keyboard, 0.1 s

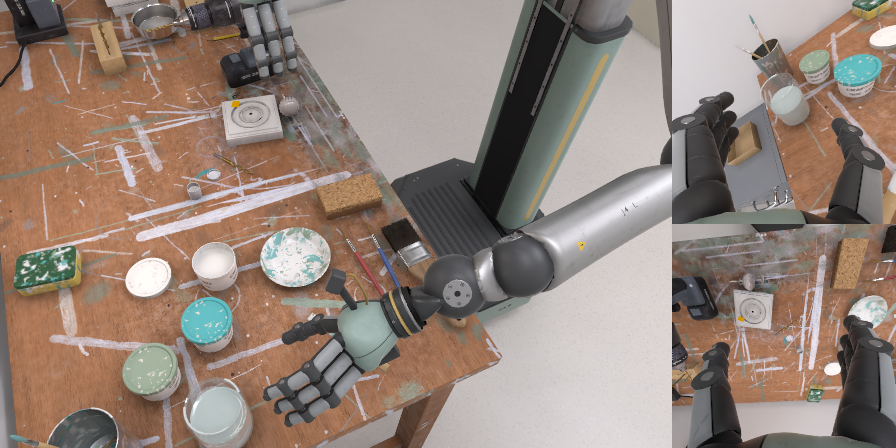R -122 526 745, 0 100 0, 40 0 -91, 126, tips 0 -75 145, 23 74 147, 0 74 147, -23 74 147. L -61 659 247, -87 42 -27, -3 50 86, 113, tips 0 67 145, 23 -64 147, 0 -64 147, -23 -64 147. Camera 788, 0 81 58, 100 0 0

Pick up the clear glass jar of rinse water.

L> a3 f5 s2 i6 q4 j2 x14 thumb 0 -11 1 index 0 8 1 middle 0 8 2 ring 0 8 2
